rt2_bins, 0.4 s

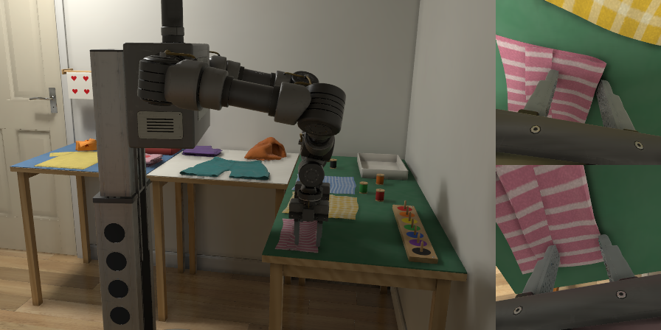R 445 -92 781, -1 0 -100, 99 -15 -1, 50. L 472 93 780, 0 0 -100, 99 -15 0, 49. Base. Camera 315 -1356 1332, -3 97 -25, 100 4 1

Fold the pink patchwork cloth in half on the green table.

0 128 128 126 128 128 128 139 128 128 126 128 128 128 141 128 128 128
